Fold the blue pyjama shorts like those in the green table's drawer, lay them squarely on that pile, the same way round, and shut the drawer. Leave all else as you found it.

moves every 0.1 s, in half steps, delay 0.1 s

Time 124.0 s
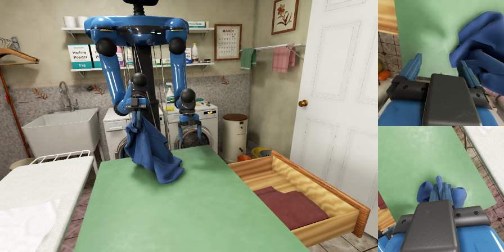C519 R436566456498582443400500504009e394564538 L497599489502600492404500471092e484565569

R507444491480480496500
R507442491479480494500
R507440491477480494500
R509440491477480494500
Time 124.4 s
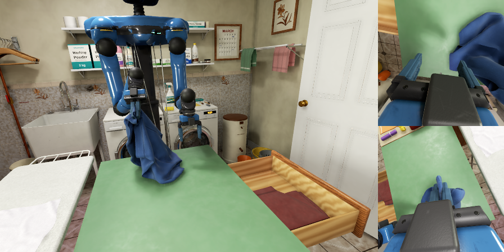C519 R438553454511571431401503488009e392564540 L497599489502600492404500471092e484565569

R509440491480480496500
R509438493480480496500
R511436493477480494500
R511436493477480494500
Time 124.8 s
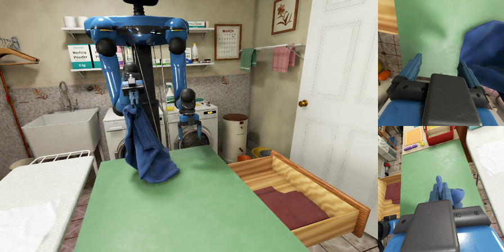C519 R440541452523560423403503474009e392564539 L497599489502600492404500471092e484565569

R512434495477480494500
R512432495477480494500
R512434495479480494500
R510448495483484496500
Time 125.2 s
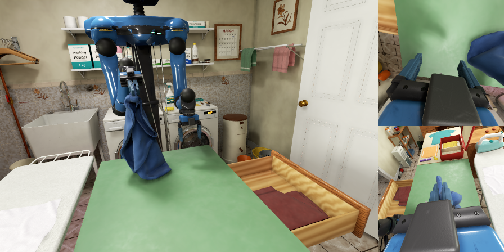C519 R443525450539543418409502458009e392564537 L497599489502600492404500471092e484565569

R508462497488488497500
R504478500
hold
hold
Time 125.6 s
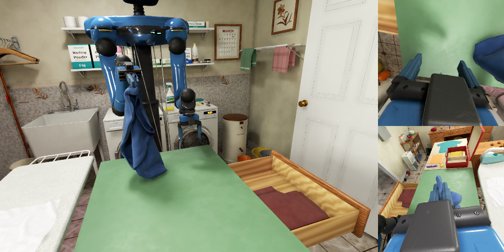C519 R444520450544538418412500453009e392563535 L497599489502600492404500471092e484565569

hold
hold
hold
hold
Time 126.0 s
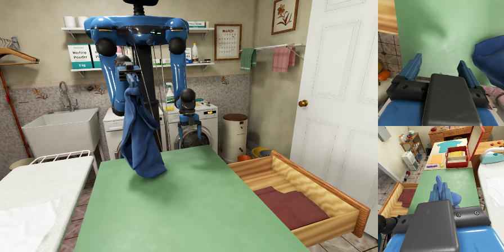C519 R444520450543538418412500453009e392563535 L497599489502600492404500471092e484565569

hold
hold
hold
hold
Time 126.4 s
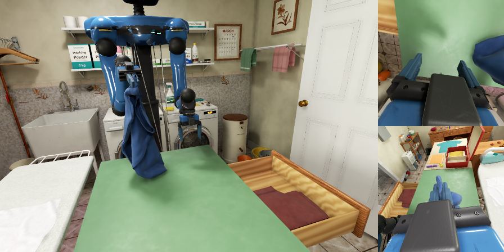C519 R444520450543538418412500453009e392563535 L497599489502600492404500471092e484565569

hold
hold
hold
hold
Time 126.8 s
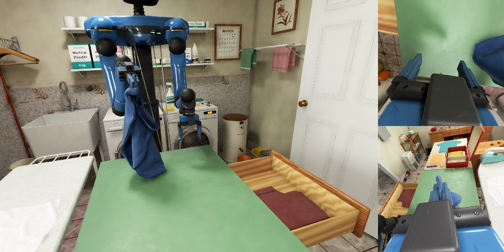C519 R444520450543538418412500453009e392563535 L497599489502600492404500471092e484565569

hold
hold
hold
hold
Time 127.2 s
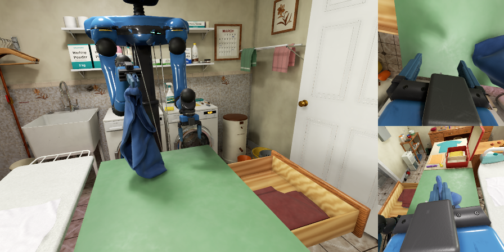C519 R444520450543538418412500453009e392563535 L497599489502600492404500471092e484565569

hold
hold
hold
hold
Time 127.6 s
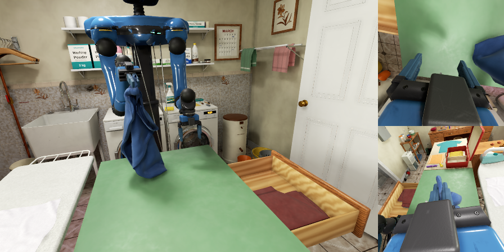C519 R444520450543538418412500453009e392563535 L497599489502600492404500471092e484565569

hold
hold
hold
hold
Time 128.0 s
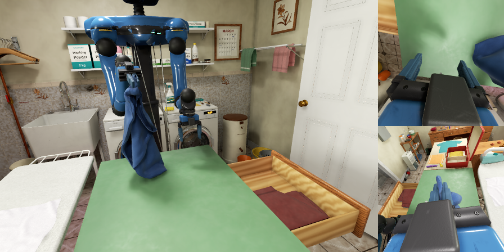C519 R444520450543538418412500453009e392563535 L497599489502600492404500471092e484565569

hold
hold
hold
hold
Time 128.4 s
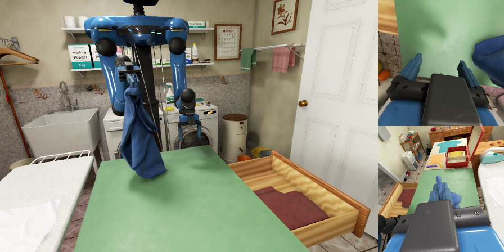C519 R444520450543538418412500453009e392563535 L497599489502600492404500471092e484565569

hold
hold
hold
hold
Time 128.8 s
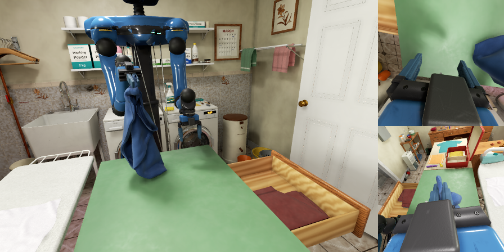C519 R444520450543538418412500453009e392563535 L497599489502600492404500471092e484565569

hold
hold
hold
hold
hold
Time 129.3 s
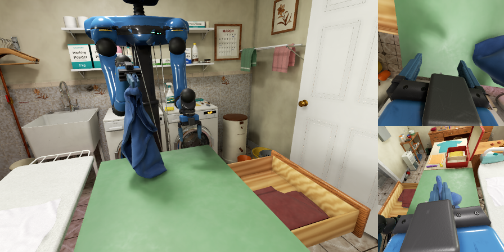C519 R444520450543538418412500453009e392563535 L497599489502600492404500471092e484565569

hold
hold
hold
hold
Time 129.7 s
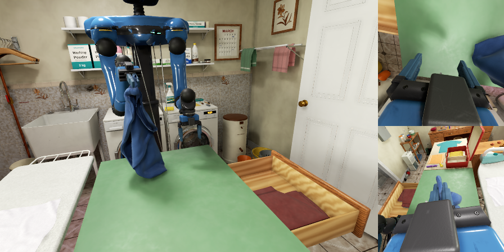C519 R444520450543538418412500453009e392563535 L497599489502600492404500471092e484565569

hold
hold
hold
hold
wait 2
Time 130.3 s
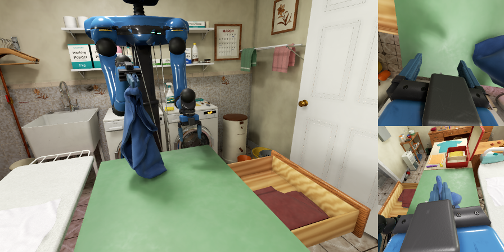C519 R444520450543538418412500453009e392563535 L497599489502600492404500471092e484565569

hold
hold
L500494498496504500500
L499488494490510503500
L501482492486518505500
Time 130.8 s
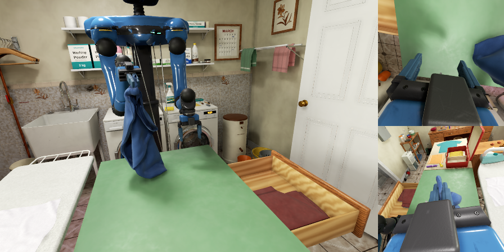C519 R444520450543538418412500453009e392563535 L497599488502599490404499474092e484565569

L501478490482522506500
L501476488481522508500
L501476488481522508500
L501476488480524506500
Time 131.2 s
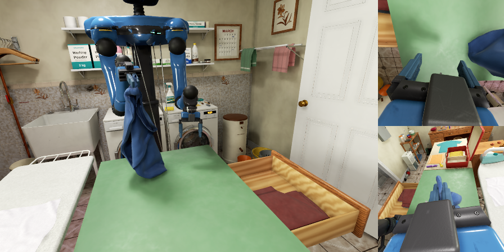C519 R444520450543538418412500453009e392563535 L497595486495598479401492488092e485566571

L499476488480524506497
L499476488481522508500
L499476490481522508500
L499474490480524506500
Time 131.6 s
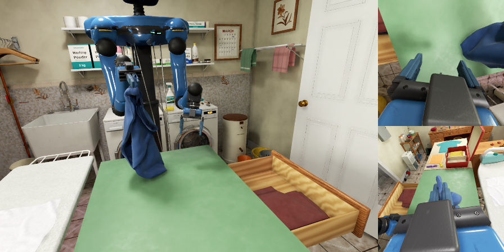C519 R444520450543538418412500453009e392563535 L497589483483592465401486510089e486566574

L499474488480524506500
L501474488481522508500
L501474490481522508497
L499474490481522508500
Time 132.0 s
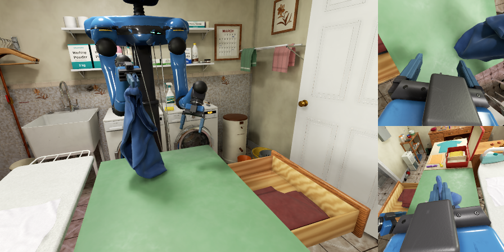C519 R444520450543538418412500453009e392563535 L497584480473586457405484528089e487566574

L499474490481524508500
L499476492480524506500
L499474492480522506500
L499474490481522508500
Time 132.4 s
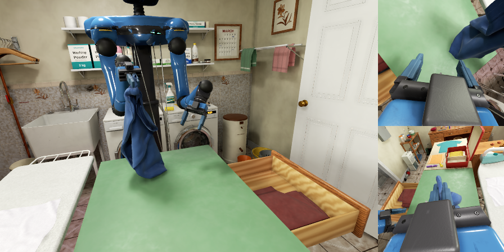C519 R444520450543538418412500453009e392563535 L497577478458576450414485549086e489565572

L499474490481524508497
L499474492482522506500
L499472492482522506500
L497474494481524508500
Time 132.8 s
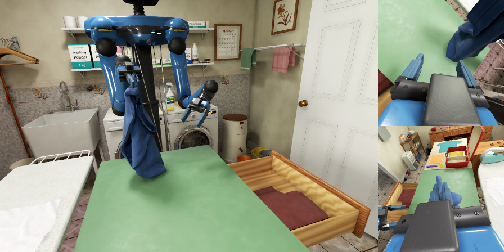C519 R444520450543538418412500453009e392563535 L497572476447567448423489563083e491565570

L499474494481524508500
L499472492481522508500
L499474494480522506497
L500480496484518506500
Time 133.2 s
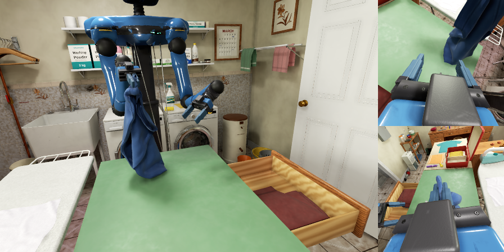C519 R444520450543538418412500453009e392563535 L497566474434556450437495577083e495563566

L500484496490512505500
hold
L498498502498502500500
L498500502
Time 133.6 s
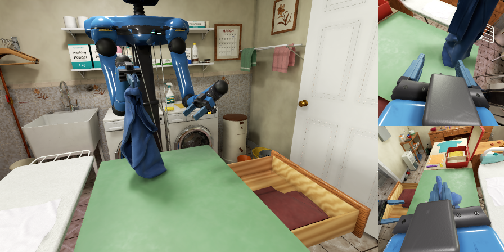C519 R444520450543538418412500453009e392563535 L497563473428550452445500583080e497562563

hold
R500498502500498500500
R502496502500494500500 L498498502
R502496504500490500500 L496496504500502500500
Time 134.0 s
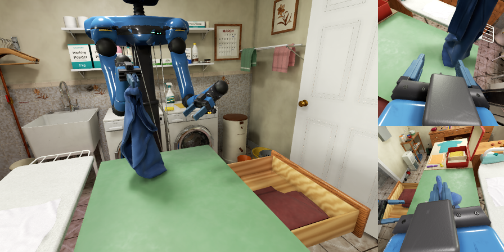C519 R444520450544538419412500452009e392563535 L497563473428550452445500583080e497562563

R505494506500484500500 L493496509500504502500
R507492507500478500500 L491496511498504502500
R507490509500478498500 L493496511498504502500
R507490509500478498500 L493494509500504502500
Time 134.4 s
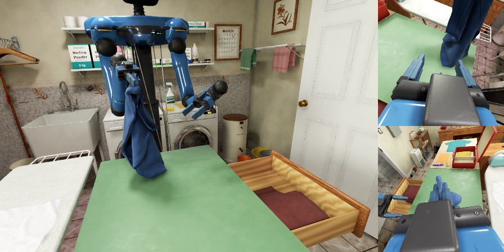C519 R445519451556537426420501440009e391563533 L495562476426548454447500585080e497563564

R509492509500478500500 L491494509500504502500
R509492509500478500500 L491494511498506502500
R507492509500476498500 L493494511498506504500
R507492509500476498500 L493494509498504504500
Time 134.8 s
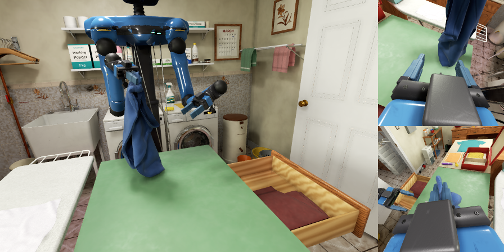C519 R447517453568536437432501427009e389563530 L493561478423547457451500587080e497563565

R507492509500478498500 L491496509498504502500
R507492509500478500500 L491496511498504502500
R507492509500478500500 L493494511500504502500
R507490509500478498500 L493494511500506502500
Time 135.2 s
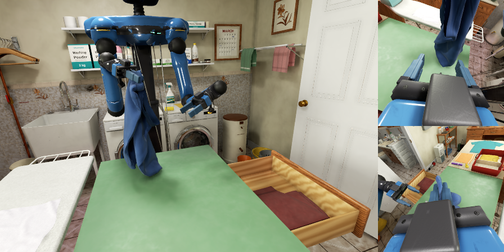C519 R449516455578535449445501417009e388561527 L491560480421545459453499588080e496563565

R507492509500478498500 L493494511498506502500
R507492509500478500500 L493496509498504502500
R505490510500478500500 L491496511498504502500
R505490512500476498500 L491494511498504502500
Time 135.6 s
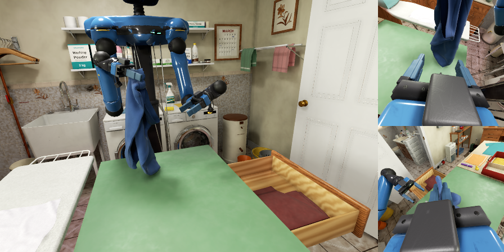C519 R450514457585534461458502409009e388560523 L490559481419543461456500590080e496563566

R505492512500478498500 L491494511500504502500
R505492512500478500500 L491494511500506504500
R505492512500478500500 L493494511
R505492510500478498500 L493494509498504502500
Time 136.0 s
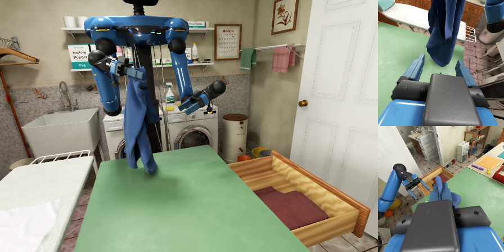C519 R452512459592533477476502403009e387558518 L488558484416541464460499592080e495563567

R505492510500478498500 L493496511498506502500
R505490512498478500500 L493496511498506502500
R505492512498478500500 L493494511498504502500
R505492510500478500500 L491494511498504502500
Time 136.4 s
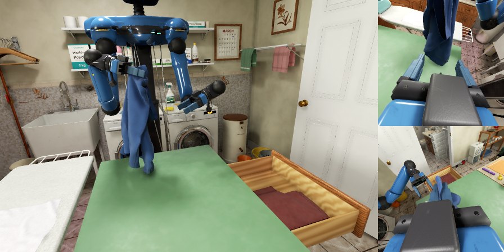C519 R453511461595532493492501400009e387556513 L486557486414539466463500593080e495564567

R503492510500476500500 L491494509500504502500
R503492512500476498500 L493494509500504502500
R503492512500478498500 L493494511498504504500
R503490510500478500500 L491496511498506504500
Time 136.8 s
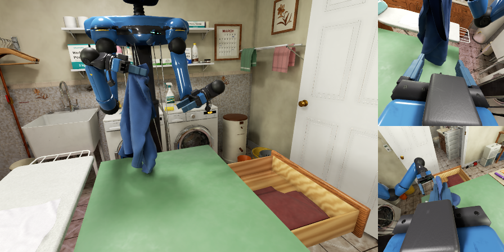C519 R454509463595531508508501400009e388553509 L485556488413538468466499594080e495564568

R503490512500478500500 L491496511
R503492512498478500500 L493494511500504502500
R503492512498478500500 L493494511498506502500
R503492510500480498500 L493494511498506502500
